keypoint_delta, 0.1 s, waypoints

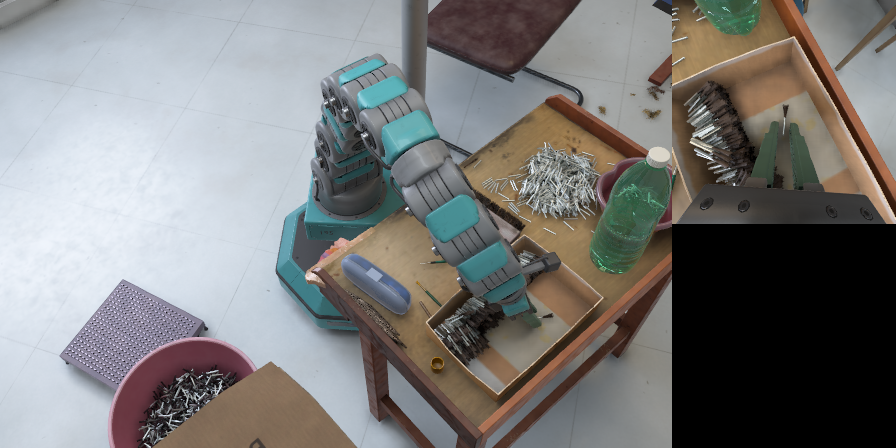R 258 1116 556, 43 90 6, 15 0 -99, 15. Camera 1134, -7 82 57, 100 9 0

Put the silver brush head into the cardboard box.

R490470500495500535506500466
